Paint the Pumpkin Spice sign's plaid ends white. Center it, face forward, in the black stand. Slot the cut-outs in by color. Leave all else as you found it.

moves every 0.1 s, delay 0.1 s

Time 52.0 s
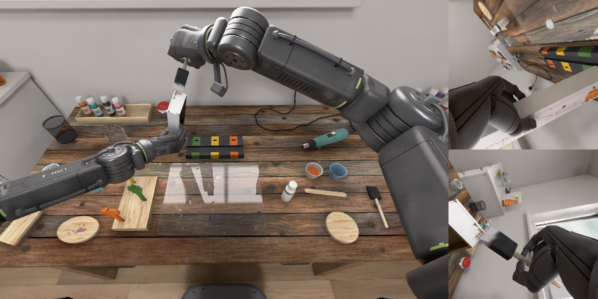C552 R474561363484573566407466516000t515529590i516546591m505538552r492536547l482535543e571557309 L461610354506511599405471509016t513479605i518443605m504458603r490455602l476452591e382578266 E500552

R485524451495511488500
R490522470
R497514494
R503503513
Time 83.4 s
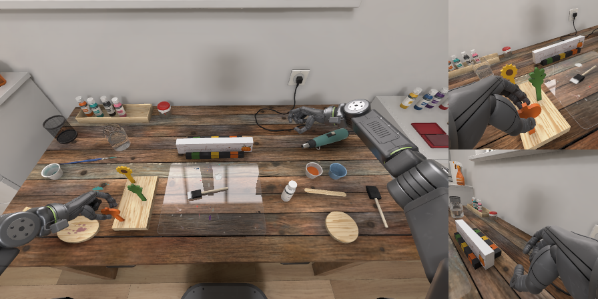C552 R559628378441580490457479588012t515522591i515557591m505537562r492534555l482533550e593583291 L415641304549587501501500400021t513478604i520444605m505444605r492466555l482467550e386590207 E500552

Lt500496500i500505500m500506500
Lt500496500i500505500
Lt500496500i500505500m500505500
Lt500496500i500505500m500506500
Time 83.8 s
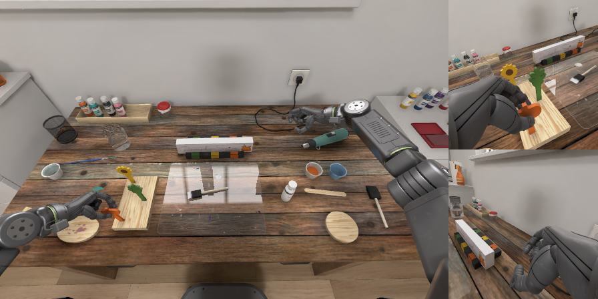C552 R559628378441580490457479588012t515522591i515557591m505537562r492534555l482533550e593583291 L415641304549587501501500400012t513474604i520449605m505450606r492466556l482467550e386590207 E500552

Lt500496500i500505500m500506500
Lt500496500i500506500m500506500
Lt500499500i500506500m500501499
Li500501500m500501499r500500499
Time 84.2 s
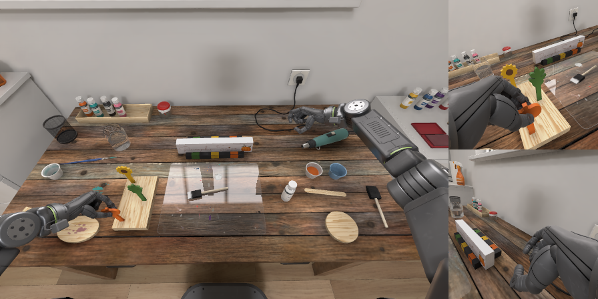C552 R559628378441580490457479588012t515522591i515557591m505537562r492534555l482533550e593583291 L415641304549587501501500400004t513471605i520454606m506455606r492466556l482467550e386590207 E500552

Li499499499
Li499499499
Li500498499r500500499l500500499
hold
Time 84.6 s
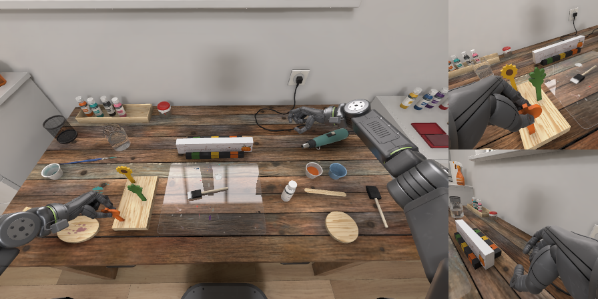C552 R559628378441580490457479588012t515522591i515557591m505537562r492534555l482533550e593583291 L415641304549587501501500400004t513472605i519456606m506455605r492466555l482467550e386590207 E500552

hold
hold
L500494499t500498499
L500488499
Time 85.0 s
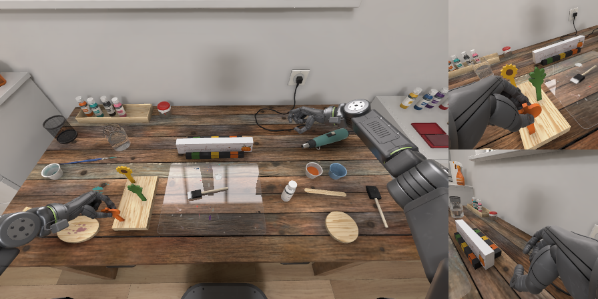C552 R559628378441580490457479588012t515522591i515557591m505537562r492534555l482533550e593583291 L415641304549587501501500400005t513472605i520454605m506455605r492466554l482467549e386590207 E500552

L500480499
L504476499
L523480500
L544487502
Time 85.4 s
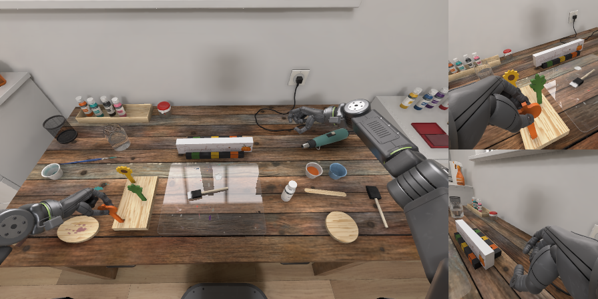C552 R559628378441580490457479588012t515522591i515557591m505537562r492534555l482533550e593583291 L415635304548587501501500400004t513471604i520454605m506455606r492466554l482467549e386588206 E500552

L560493505
L565495508
L563495516
L559493524
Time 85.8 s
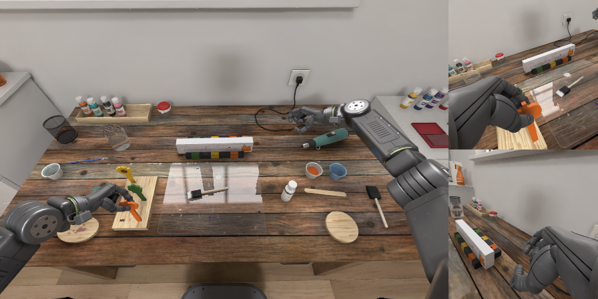C552 R559628378441580490457479588012t515522591i515557591m505537562r492534555l482533550e593583291 L433633306548588500501500400004t513471604i520454605m506455606r492466554l482467549e387593210 E500552

L554491535500499500500
L550490545
L546488552
L544488555
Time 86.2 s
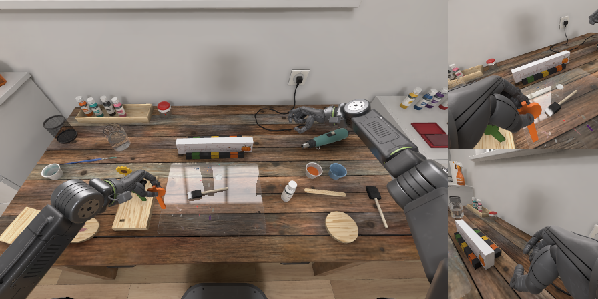C552 R559628378441580490457479588012t515522591i515557591m505537562r492534555l482533550e593583291 L450630317548588501502499400004t513471604i520454605m506455606r492466554l482467549e393605225 E500552

L542487556499500499500
L542487557
L542487557
L543487557500500500500e536497568
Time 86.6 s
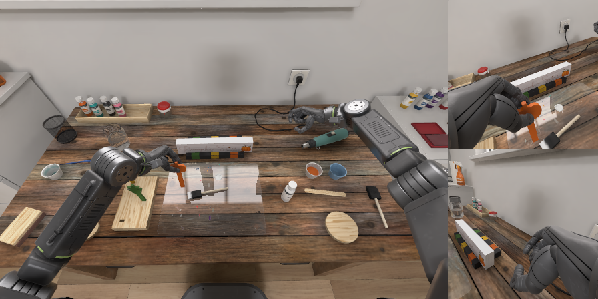C552 R559628378441580490457479588012t515522591i515557591m505537562r492534555l482533550e593583291 L463627335549587500502498400004t513471604i520454605m506455606r492466554l482467549e404613248 E500552

L542487557e536491565
L541487557t500499500e538487562
L541488557500499500500e543485557
L541488556
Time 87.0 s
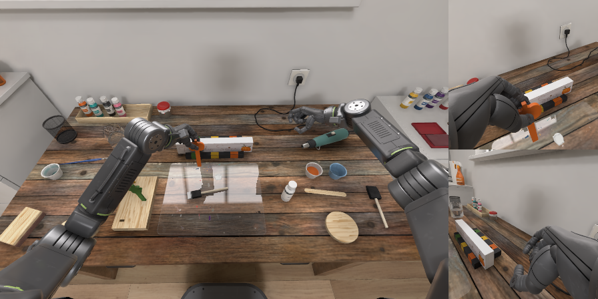C552 R559628378441580490457479588012t515522591i515557591m505537562r492534555l482533550e593583291 L476623354549587499502498400005t513471604i520454605m506455606r492466554l482467549e416612268 E500552

L542488556
L542488556500500500500e545468551
L542491554e538459550
L539494552500500500500e536454546
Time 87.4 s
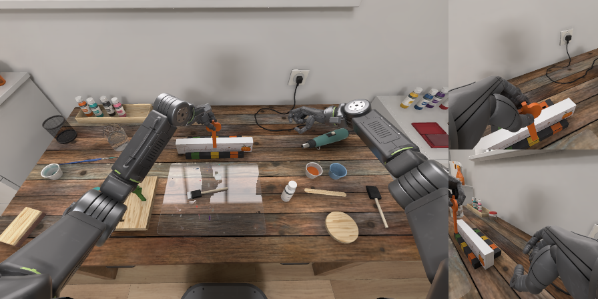C552 R558628378441580490457479588012t515522591i515557591m505537562r492534555l482533550e593583290 L490620372549587499503497400005t513471604i520454605m506455606r492466554l482467549e430605285 E500552

L534502546500499500500e538459537
L530510539
L527519531
L524524525
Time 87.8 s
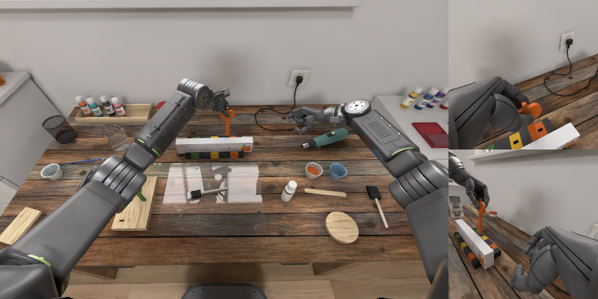C552 R558628378441580490457479588012t515522591i515557591m505537562r492534555l482533550e593583290 L501621387548587498503496400005t513471604i520454605m506455606r492466554l482467549e441592298 E500552

L516520515
L508512507
hold
hold
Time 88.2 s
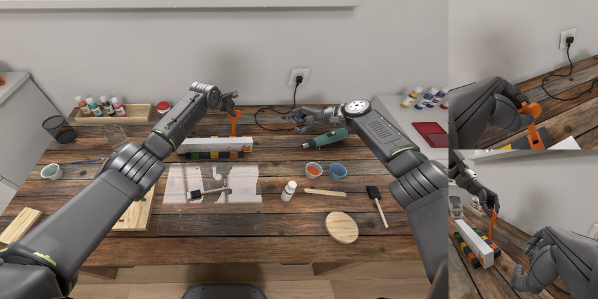C552 R558628378441580490457479588012t515522591i515557591m505537562r492534555l482533550e593583290 L506626393548588498503496400005t513471604i520454605m506455606r492466554l482467549e452585302 E500552

hold
hold
L499507494504502500500
L499513491508504500500e489515492
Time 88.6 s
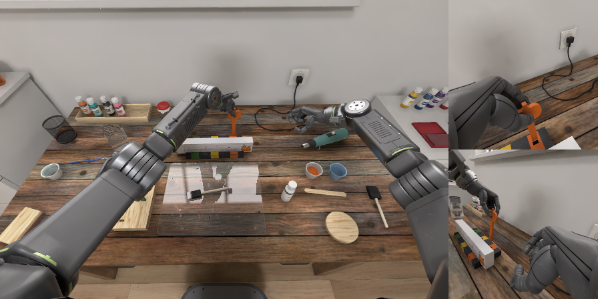C552 R558628378441580490457479588012t515522591i515557591m505537562r492534555l482533550e593583290 L506627393548587499503497400005t513471604i520454605m506455606r492466554l482467549e453585302 E500552

L498518490508504500500m499502499
L498517493
L499515496
L499512498m500501500
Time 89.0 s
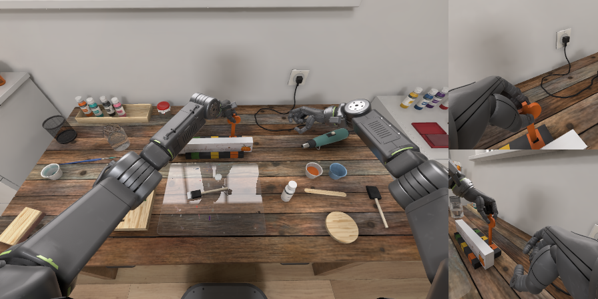C552 R558628378441580490457479588012t515522591i515557591m505537562r492534555l482533550e593583290 L506632391548588504500504400004t513472604i520454605m505456605r492466554l482467549e450590299 E500552

L500509498
L499508498
L499507498
L498507498
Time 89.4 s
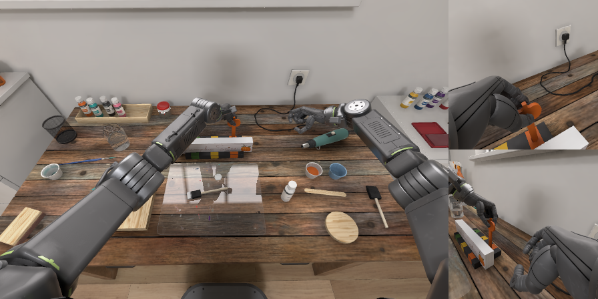C552 R558628378441580490457479588012t515522591i515557591m505537562r492534555l482533550e593583290 L506636391548587504499504400004t513472604i520454605m505455606r492466554l482467549e451591299 E500552

hold
hold
hold
hold
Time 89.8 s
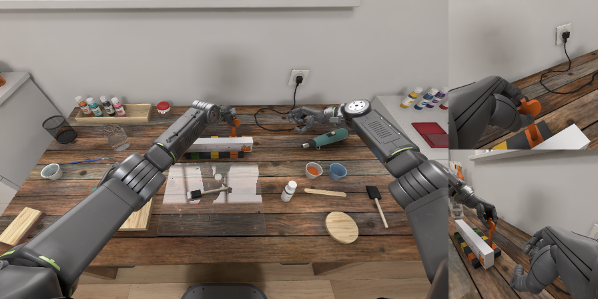C552 R558628378441580490457479588012t515522591i515557591m505537562r492534555l482533550e593583290 L506637391548587504500504400004t513472604i520454605m505455606r492466554l482467549e452591299 E500552

hold
hold
L498499498
Lt499499500
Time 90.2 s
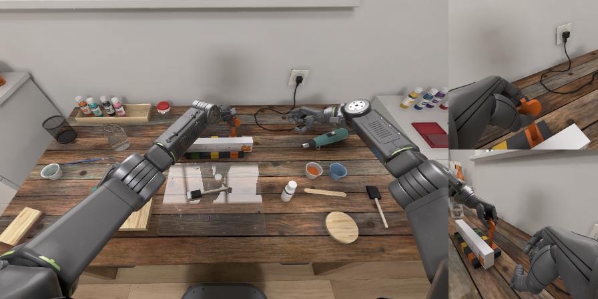C552 R558628378441580490457479588012t515522591i515557591m505537562r492534555l482533550e593583290 L506637391548587504500504400004t513472604i520454605m505455606r492466554l482467549e452591299 E500552

hold
hold
L498493498
L498489498
L499488498501500500500t500498499
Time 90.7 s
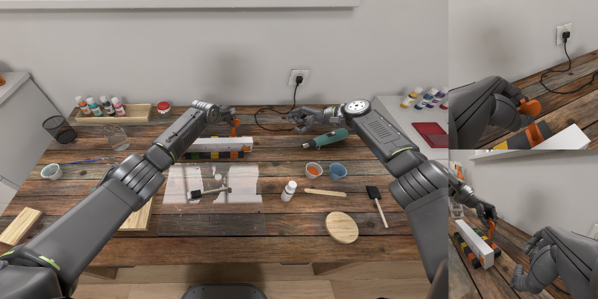C552 R558628378441580490457479588012t515522591i515557591m505537562r492534555l482533550e593583290 L506637391548588504500504400005t512472605i520454605m505456606r492466554l482467549e451591299 E500552

L499490498502501500500
L500493498502502500500
L499495498502503500500t500499500
L499496499
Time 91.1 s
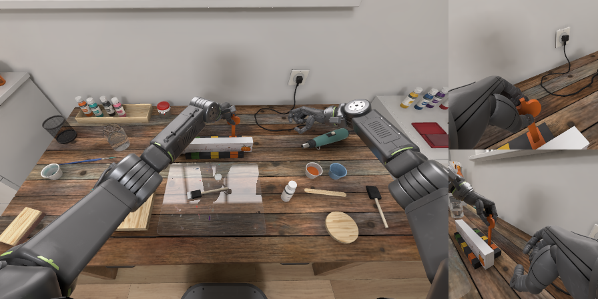C552 R558628378441580490457479588012t515522591i515557591m505537562r492534555l482533550e593583290 L506634391548588504498506400004t512472604i520454605m505456606r492466554l482467549e450591299 E500552

hold
hold
L499499498501500500500
hold
L499499498
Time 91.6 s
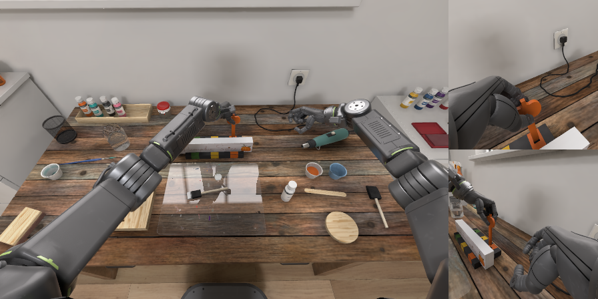C552 R558628378441580490457479588012t515522591i515557591m505537562r492534555l482533550e593583290 L506633391548588505497507400005t512472605i520454605m505456606r492466554l482467549e450591299 E500552

hold
L499500499
L499503500
L499505500
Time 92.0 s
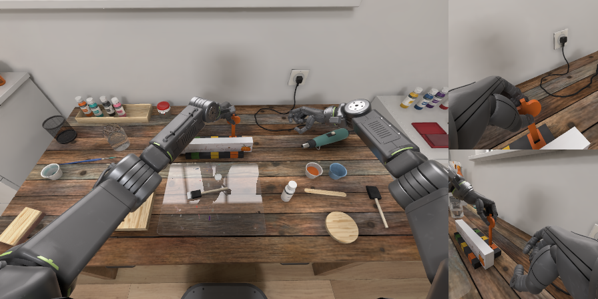C552 R558628378441580490457479588012t515522591i515557591m505537562r492534555l482533550e593583290 L506634391548588505497507400005t512472605i520454605m505456606r492466554l482467549e450591299 E500552

L499507500
L499507499
L499507499
L499506498
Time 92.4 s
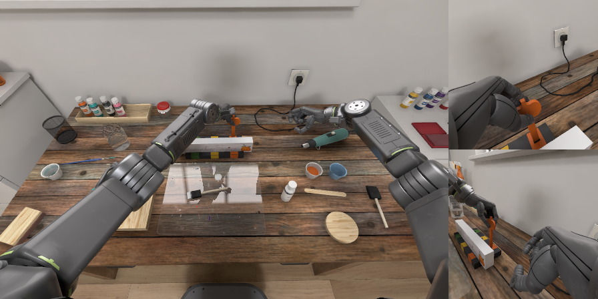C552 R558628378441580490457479588012t515522591i515557591m505537562r492534555l482533550e593583290 L506636392548588505497507400005t512472605i520454605m505456606r492466554l482467549e451591299 E500552

L499507498
L499506498
hold
hold
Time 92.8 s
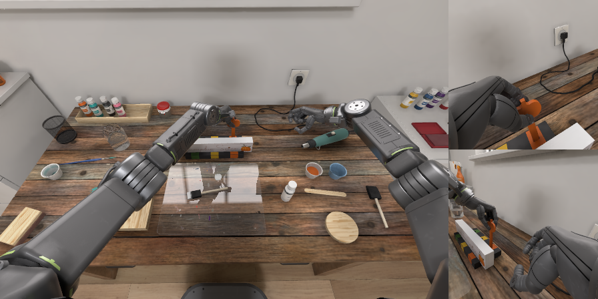C552 R558628378441580490457479588012t515522591i515557591m505537562r492534555l482533550e593583290 L506639392548588505497507400005t512472605i520454605m505456606r492466554l482467549e452590299 E500552

hold
hold
L499504497e501495503
L499509497
L498509497t500499500
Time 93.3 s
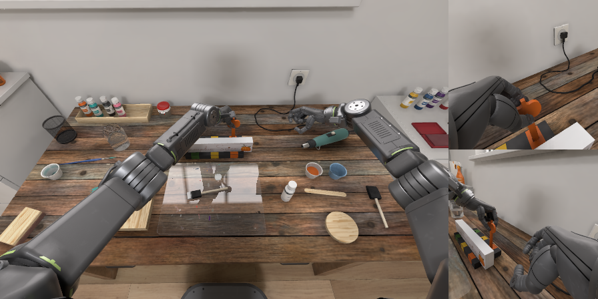C552 R558628378441580490457479588012t515522591i515557591m505537562r492534555l482533550e593583290 L506640392548588505497507400005t512472605i520454605m505456606r492466554l482467549e453590299 E500552

Lt500501500i500499500m500499500
Lt500502500i500498500m500498500
Lt500503500i500497500m500497500
Lt500504500i500495500m500494500
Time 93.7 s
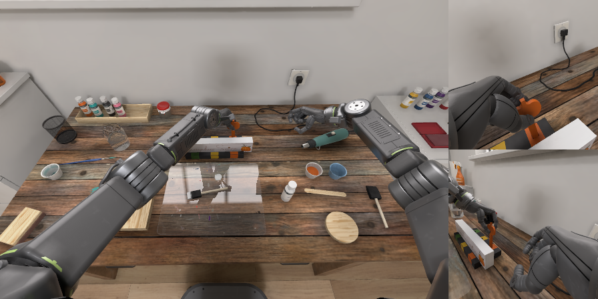C552 R558628378441580490457479588012t515522591i515557591m505537562r492534555l482533550e593583290 L506642392548588505497507400007t512473605i520453605m505454606r492466554l482467549e453589299 E500552

Lt500502500m500493500r500500501l500500501
Lt500499500i500497500m500495500
L498497498t501500500i500497500m500496500
L494489498t500505500i500493500m500493500
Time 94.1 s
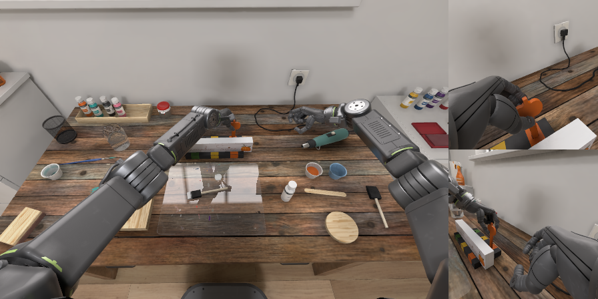C552 R558628378441580490457479588012t515522591i515557591m505537562r492534555l482533550e593583290 L506642392548588505497507400015t512475605i520448605m505447606r492466555l482468550e453589299 E500552

L488480498
L480468498t500504500
L471461496
L458466486499500500500
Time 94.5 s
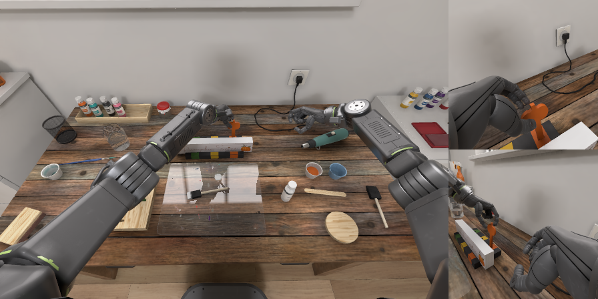C552 R558628378441580490457479588012t515522591i515557591m505537562r492534555l482533550e592583290 L502635392548588505497508400026t512480605i520442605m505441606r492466555l482467550e448590299 E500552

L447478474e439514483
L439488465498499500500e433516475
L436493460
L436494459497499500500
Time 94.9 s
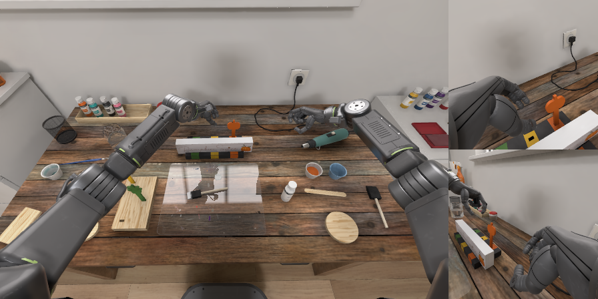C552 R558628378441580490457479588012t515522591i515557591m505537562r492534555l482533550e593583290 L486628385548588505498507400026t512480605i520441605m505441606r492466555l482467550e430595294 E500552

L436494459
L436494460497499500500
L436495460
L435495460497499499500
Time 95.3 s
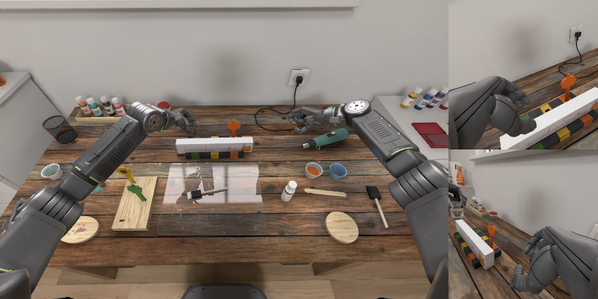C552 R559628378441580490457479588012t515522591i515557591m505537562r492534555l482533550e593583290 L466626372548588504499505400026t512480605i520441605m505441606r492466555l482467550e410597283 E500552

L435495460
L435494460
L436494461498500500500
L436494461498499500500
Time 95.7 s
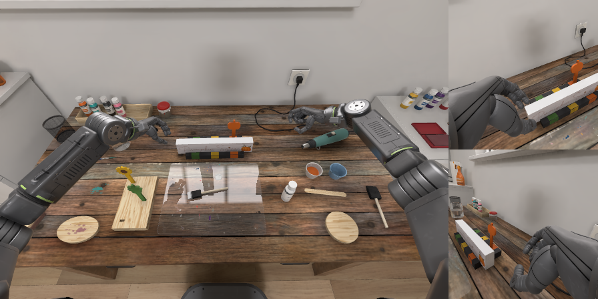C552 R559628378441580490457479588012t515522591i515557591m505537562r492534555l482533550e593583291 L446625359548588503500503400026t512480605i520441605m505441606r492466555l482467550e393594269 E500552

L436496461497499500500e460464459
L439498463
L443499465
L448501468
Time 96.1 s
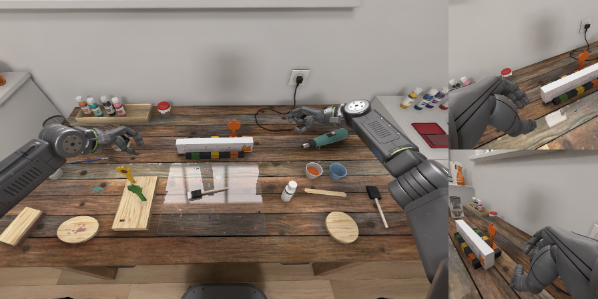C552 R559628378441580490457479588012t515522591i515557591m505537562r492534555l482533550e593583291 L426624347548588501501500400026t512480605i520441605m505441606r492466555l482467550e380583254 E500552

L454503472
L468503480
L482501489
hold
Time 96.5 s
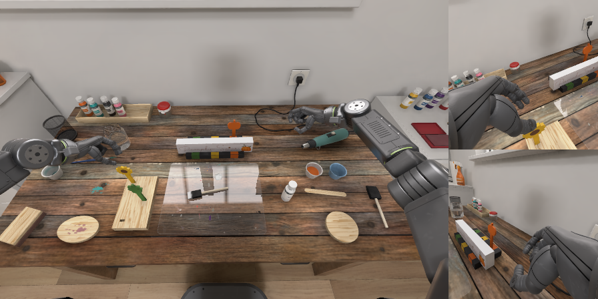C552 R559628378441580490457479588012t515522591i515557591m505537562r492534555l482533550e593583291 L412624339548588501501500400026t512480605i520441605m505441606r492466555l482467550e373572245 E500552

hold
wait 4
L502500499
hold
hold
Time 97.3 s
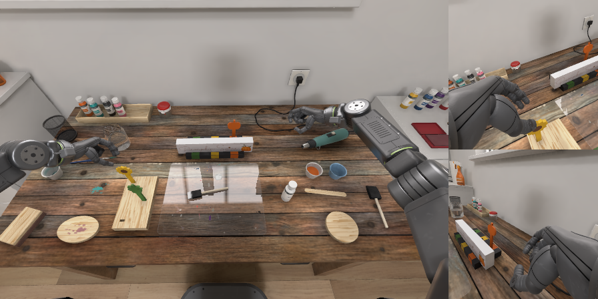C552 R559628378441580490457479588012t515522591i515557591m505537562r492534555l482533550e593583291 L411625338548588501501500400026t512480605i520441605m505441606r492466555l482467550e373570244 E500552

hold
hold
L503512498
L505524498
L506535498
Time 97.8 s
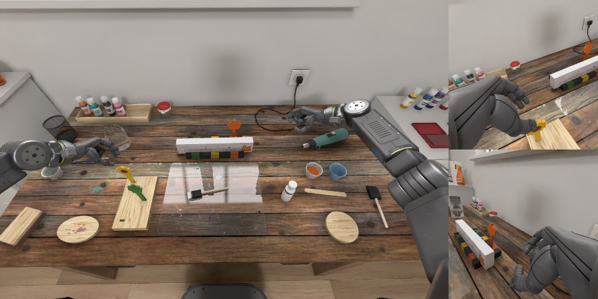C552 R559628378441580490457479588012t515522591i515557591m505537562r492534555l482533550e593583291 L412625338548588501501500400026t512480605i520441605m505441606r492466555l482467550e373571244 E500552

L506537498t500496500i500502500m500503500
L505533498t500497499i500500501m500501499
L504525498500500500500i500500501m500501499
L503515498t500498500i500503500m500503500
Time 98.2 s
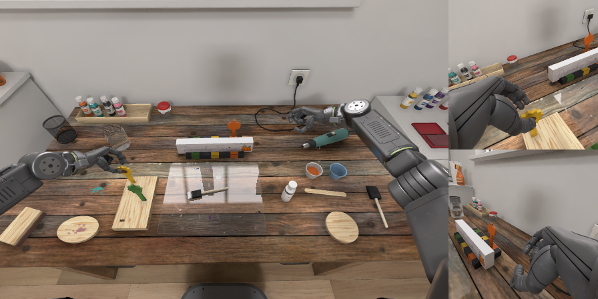C552 R559628378441580490457479588012t515522591i515557591m505537562r492534555l482533550e593583291 L414637338548588500501500400023t513478605i520442605m505443605r492466555l482467550e376578244 E500552

L501507499t500499500i500502499m500501500
Lr500500499
L500500499t500497500i500505500m500504500r500500501
Li500504500
